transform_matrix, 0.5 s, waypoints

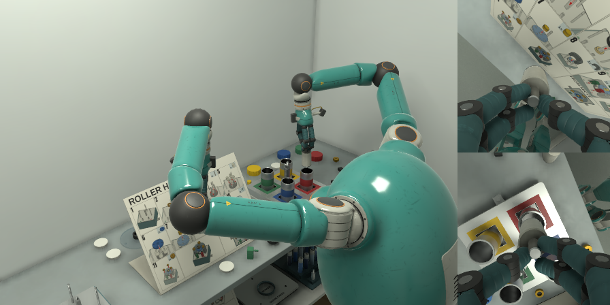R 384 -268 227, -9 -1 -100, -81 58 7, 3, tips 0 -10 145, 12 12 147, -12 8 145. L 421 248 267, 1 1 -100, 52 -85 0, 3, tips 0 11 145, 12 -11 147, -12 -6 145. Base. Camera -336 1043 979, 56 -69 -46, -78 -62 -4
right matrix: -0.574 -0.813 -0.094 0.384 -0.816 0.577 -0.007 -0.268 0.060 0.072 -0.996 0.227; gripper: 0.003; thumb: 0.000 -0.010 0.145; index: 0.012 0.012 0.147; middle: -0.012 0.008 0.145
left matrix: 0.853 0.521 0.009 0.421 0.521 -0.853 0.009 0.248 0.013 -0.003 -1.000 0.267; gripper: 0.003; thumb: 0.000 0.011 0.145; index: 0.012 -0.011 0.147; middle: -0.012 -0.006 0.145
base: 0.000 0.000 0.000

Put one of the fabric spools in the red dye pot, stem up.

right matrix: -0.574 -0.815 -0.076 0.379 -0.818 0.575 0.015 -0.269 0.031 0.071 -0.997 0.198; gripper: 0.000; thumb: 0.000 -0.006 0.144; index: 0.012 0.007 0.145
left matrix: 0.853 0.522 0.010 0.421 0.521 -0.853 0.009 0.249 0.013 -0.003 -1.000 0.267; gripper: 0.000; thumb: 0.000 0.007 0.143; index: 0.012 -0.003 0.144; middle: -0.012 -0.007 0.145
